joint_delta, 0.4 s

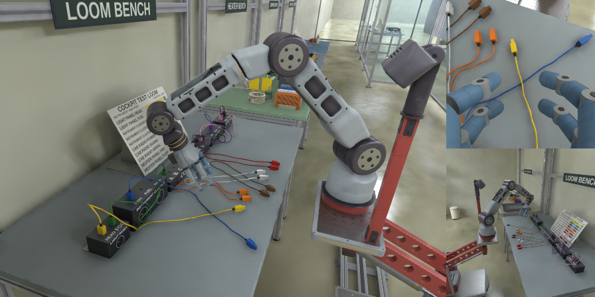R joints -29 39 85 -4 87 -85, 729 228 159, -42 -31 -85, -45 89 -10, 42, tips 18 -29 147, 18 29 147, -18 29 146, -18 -29 147. Torso joints 415. Base. Camera 421 1015 679, 27 -86 -44, -94 -33 4

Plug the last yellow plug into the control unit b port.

R503550551475555420501t500500500i500500500m500500500r500500500 B500500500
